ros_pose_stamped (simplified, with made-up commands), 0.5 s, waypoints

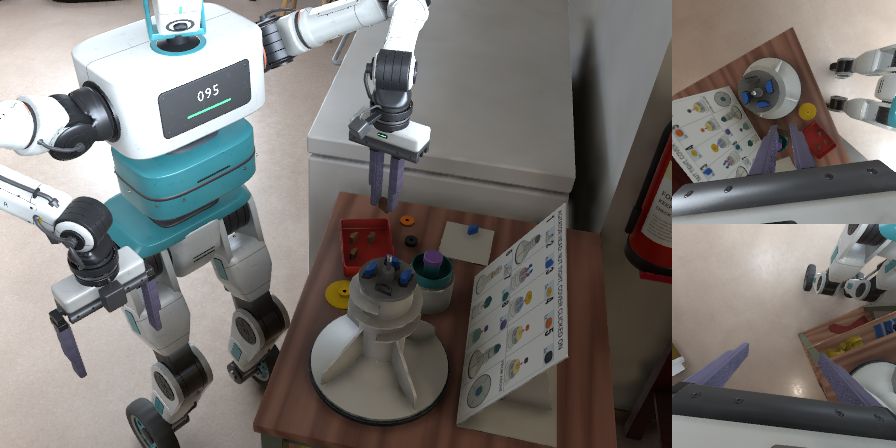R 357 -362 978, 0 0 -100, 0 100 0, 128. L 488 123 1089, 1 0 -100, -97 -24 -1, 22. Base. Camera 1111 -635 1881, -53 54 -66, 70 71 2
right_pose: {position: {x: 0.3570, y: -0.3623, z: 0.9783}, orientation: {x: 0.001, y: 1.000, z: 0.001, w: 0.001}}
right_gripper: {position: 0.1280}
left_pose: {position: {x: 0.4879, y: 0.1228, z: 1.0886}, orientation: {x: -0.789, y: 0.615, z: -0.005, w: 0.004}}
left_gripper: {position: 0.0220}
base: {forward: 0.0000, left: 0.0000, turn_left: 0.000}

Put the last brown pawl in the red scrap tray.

right_pose: {position: {x: 0.3571, y: -0.3624, z: 0.9783}, orientation: {x: 0.001, y: 1.000, z: 0.000, w: 0.001}}
left_pose: {position: {x: 0.3755, y: 0.2376, z: 0.9684}, orientation: {x: -0.608, y: 0.794, z: -0.002, w: 0.000}}
left_gripper: {position: 0.0001}
